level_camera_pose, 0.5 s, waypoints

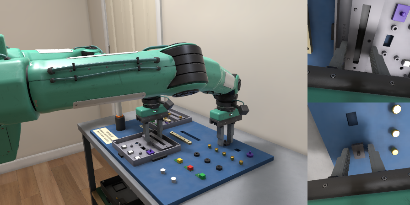R 235 410 853, 0 100 0, -86 0 -51, 35. L -21 398 892, 0 100 0, -86 0 -51, 43. Base. Camera 438, -1 28 96, 100 5 0
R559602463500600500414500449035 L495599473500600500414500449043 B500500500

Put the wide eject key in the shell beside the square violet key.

R559602463500600500414500449000 L495600473500600499414500449058
